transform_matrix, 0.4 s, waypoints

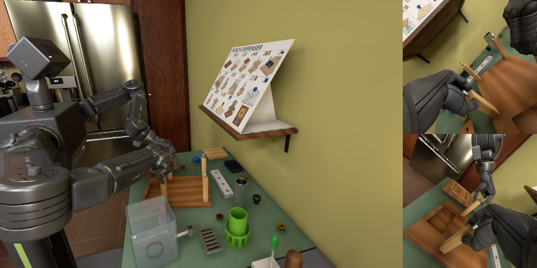R 423 -152 124, 7 16 -98, 24 96 17, 13, tips 13 26 103, 17 53 105, 5 52 105, -9 36 48, -18 35 44. L 463 0 126, 18 -3 -98, -96 20 -18, 13, tips 13 -27 104, 18 -53 106, 3 -53 104, -8 -36 48, -18 -35 44. Base. Camera 389 -807 549, 26 90 -36, 96 -29 -2
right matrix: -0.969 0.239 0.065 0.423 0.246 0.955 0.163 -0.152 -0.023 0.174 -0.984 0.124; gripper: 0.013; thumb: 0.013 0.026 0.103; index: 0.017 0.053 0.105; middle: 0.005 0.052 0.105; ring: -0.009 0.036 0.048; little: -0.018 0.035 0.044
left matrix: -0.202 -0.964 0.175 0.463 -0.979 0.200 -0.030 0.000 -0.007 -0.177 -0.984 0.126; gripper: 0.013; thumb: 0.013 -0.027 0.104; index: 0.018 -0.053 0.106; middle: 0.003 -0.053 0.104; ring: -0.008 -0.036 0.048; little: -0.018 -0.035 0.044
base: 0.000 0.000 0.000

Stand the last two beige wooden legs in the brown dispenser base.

right matrix: -0.969 0.238 0.062 0.423 0.246 0.956 0.163 -0.152 -0.020 0.173 -0.985 0.107; gripper: 0.001; thumb: 0.019 0.066 0.078; index: 0.016 0.029 0.094; middle: 0.004 0.028 0.091; ring: -0.009 0.036 0.047; little: -0.019 0.035 0.043
left matrix: -0.201 -0.964 0.171 0.464 -0.979 0.200 -0.028 0.000 -0.007 -0.173 -0.985 0.108; gripper: 0.000; thumb: 0.021 -0.070 0.076; index: 0.016 -0.026 0.093; middle: 0.004 -0.032 0.093; ring: -0.008 -0.035 0.048; little: -0.018 -0.035 0.043
